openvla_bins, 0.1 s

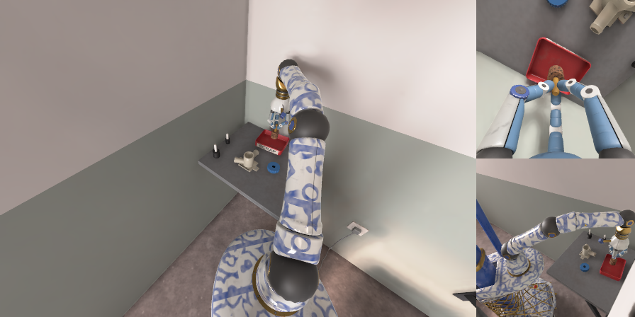R 185 -159 821, 0 67 74, -82 -43 39, 6, tips 0 -11 146, 10 6 146, -10 6 146. Base. Head -12 48. Camera 1438, 0 -67 -74

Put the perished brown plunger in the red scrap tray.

128 129 129 128 128 128 0 128 128 128 128 128 128 128 128 128 128 128 128 128 128
